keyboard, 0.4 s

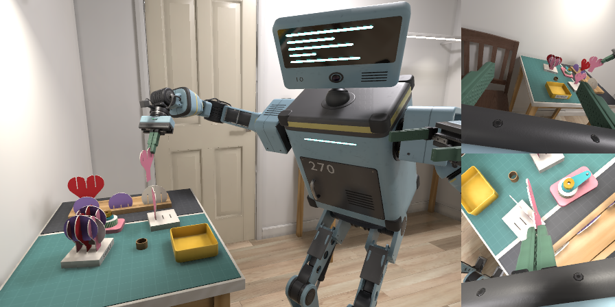R -272 176 945, -11 82 -56, -98 -1 18, 1. L 330 88 497, -100 7 -2, -3 -10 99, 110. Base. Camera 1205, 0 20 98, 100 1 0

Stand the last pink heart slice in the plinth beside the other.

R> d29 f1 s22 q16 x1
